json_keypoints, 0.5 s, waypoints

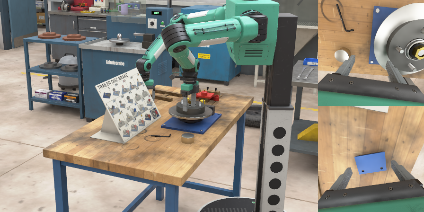R 587 -286 37, 1 1 -100, 100 -9 1, 104. L 346 125 131, 0 1 -100, -49 -87 -1, 82. Base. Camera 489 2236 806, 0 -95 -30, -100 0 0
{"right": {"points": [586.1, -287.8, 157.4, 525.5, -280.7, 36.9, 649.0, -292.2, 37.9]}, "left": {"points": [345.9, 123.6, 250.7, 320.9, 80.3, 130.3, 370.5, 169.5, 131.2]}, "base": [0.0, 0.0, 0.000]}

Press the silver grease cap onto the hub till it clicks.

{"right": {"points": [586.3, -286.9, 157.7, 525.7, -280.1, 37.2, 649.2, -291.5, 38.2]}, "left": {"points": [353.8, 194.1, 228.9, 362.3, 145.7, 108.1, 344.5, 246.2, 109.7]}, "base": [0.0, 0.2, 0.000]}
